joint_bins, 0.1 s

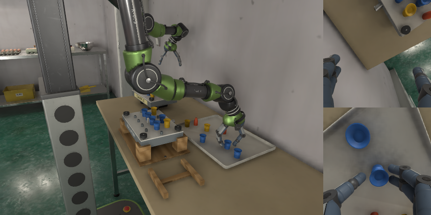R joints 7 1 79 -18 -47 -149, 500 -292 32, -6 4 -100, -87 49 7, 40, tips 0 -29 145, 12 28 146, -12 28 147. L joints 16 48 41 -35 -110 -62, 648 449 240, 0 0 -100, -77 64 1, 126, tips 0 75 145, 12 -74 147, -12 -74 147. Torso joints 843. Base. Camera -156 -851 535, 45 80 -38, 87 -49 1

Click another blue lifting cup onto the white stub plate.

128 128 128 128 128 128 77 128 129 128 128 126 128 128 125 128 128 128 128 128 128 128 255 128 128 128 128 128 128 128 128 128 128 128 128 128
